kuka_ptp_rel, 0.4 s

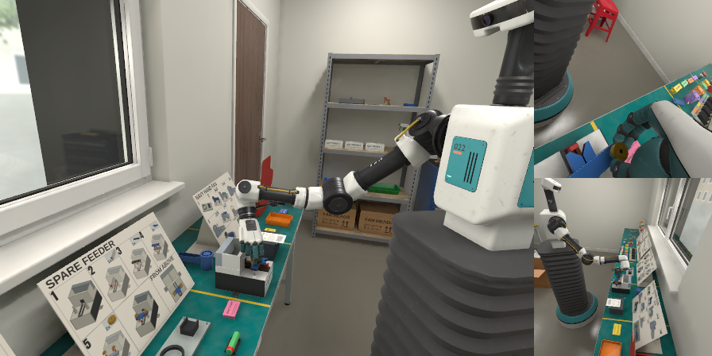R joints 35 25 58 56 -105 -102, 471 -349 881, 0 0 -100, -9 100 0, 17, tips 13 31 124, 24 63 125, 7 64 125, -10 43 56, -22 42 51. Torso joints 450. Base. Camera 619 530 1424, -19 -94 -27, -98 19 4

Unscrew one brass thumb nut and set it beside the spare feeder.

PTP_REL {A1 -0.48, A2 0.18, A3 0.94, A4 0.38, A5 -0.21, A6 0.48}
GRIP(1.3)
